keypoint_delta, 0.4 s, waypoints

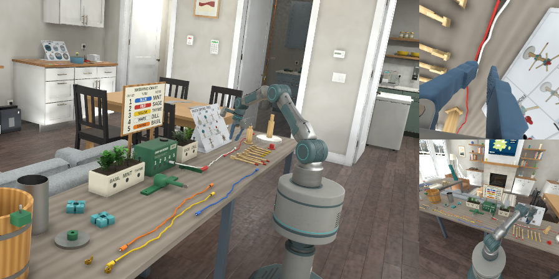R 221 650 2588, -14 98 12, -94 -17 29, 24. Base. Camera 743, 3 25 97, 99 -11 0

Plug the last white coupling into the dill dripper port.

R523548549505500479507504486 B500499500
